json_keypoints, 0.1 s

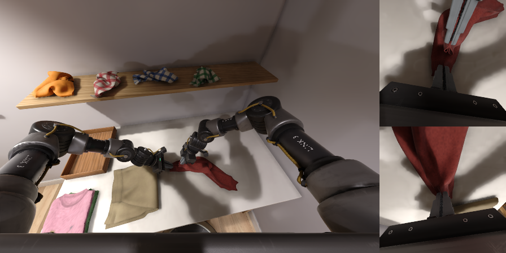R 472 42 836, -8 41 -91, -99 -16 1, 4. L 458 114 811, 13 -60 -79, -98 -22 0, 4. Base. Head 0 48. Camera 129 0 1528, 67 0 -74, 0 -100 0
{"right": {"points": [481.4, -6.9, 944.9, 483.4, 44.4, 835.8, 460.2, 40.5, 836.0]}, "left": {"points": [442.5, 185.3, 905.6, 446.5, 111.2, 810.5, 469.9, 116.4, 810.5]}, "base": [0.0, 0.0, 0.000], "head": [-0.001, 0.839]}

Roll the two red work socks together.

{"right": {"points": [480.0, -1.7, 935.3, 479.8, 54.0, 828.5, 460.2, 50.2, 828.5]}, "left": {"points": [441.8, 186.3, 904.6, 445.8, 111.2, 810.2, 470.8, 116.8, 810.3]}, "base": [0.0, 0.0, -0.001], "head": [0.001, 0.838]}
